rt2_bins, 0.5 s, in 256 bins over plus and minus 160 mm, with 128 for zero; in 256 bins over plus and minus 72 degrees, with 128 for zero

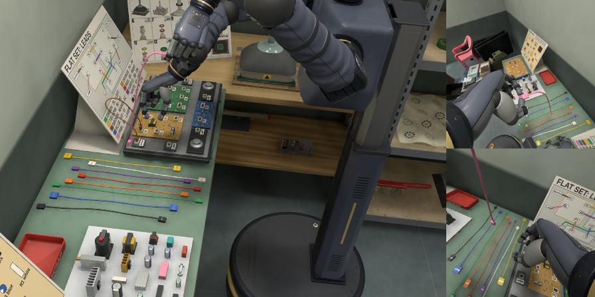R 542 80 967, 1 34 -94, 100 -2 0, 13, tips 14 27 124, 15 66 126, 6 44 74, -10 41 66, -22 39 60. L 479 192 1235, 42 0 -91, -1 -100 0, 1, tips 18 -34 107, 20 -56 108, 6 -45 63, -10 -43 56, -22 -42 51. Base. Camera 308 1279 1899, 1 -76 -65, -99 -8 7

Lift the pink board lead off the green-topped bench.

0 128 128 128 128 128 128 222 128 128 128 128 128 128 128 128 128 128 128 128 128 128 128 128 128 128 128 128 128 255 128 128 128 128 128 128 128 128 128 128 128 128 128 128 128 128 128 128
